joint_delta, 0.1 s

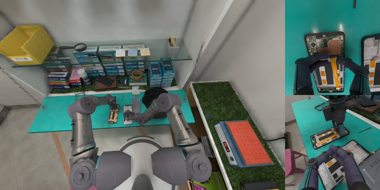R joints 100 -8 34 103 158 -39 -126, 319 106 822, 41 73 -55, 87 -49 -1, 0, tips 0 -4 95, 8 -1 96, -8 -1 96. L joints 100 19 26 78 120 32 -65, 395 189 762, 8 0 -100, -24 -97 -2, 11, tips 0 12 84, 8 -11 84, -8 -11 85. Torso joints 303. Camera 48 -4 1527, 52 -3 -86, -6 -100 0

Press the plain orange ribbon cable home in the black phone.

R437442521380466544504500t500501499i500499499m500498499 L498498500498500499501499t500500500i500500500m500500500
